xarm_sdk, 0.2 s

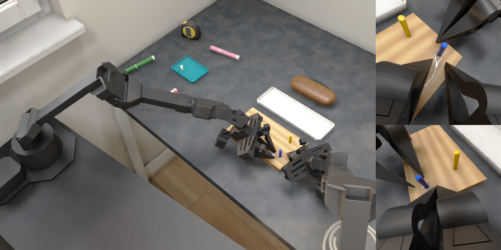R 504 -115 28, 26 71 -65, 94 -33 2, 0. L 480 -66 29, 25 -61 -75, -92 -39 1, 21. Camera -187 -449 1100, 44 47 -77, 63 -77 -11
right.set_servo_cartesian([503.6, -114.5, 28.0, 177.9, -49.1, 72.3])
right.set_gripper_position(0)
left.set_servo_cartesian([480.1, -66.1, 29.1, 178.9, -41.4, -66.5])
left.set_gripper_position(269)

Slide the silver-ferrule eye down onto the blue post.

right.set_servo_cartesian([503.4, -114.5, 28.0, 177.8, -49.1, 72.4])
left.set_servo_cartesian([479.6, -66.5, 29.1, 179.0, -41.4, -66.5])
left.set_gripper_position(319)
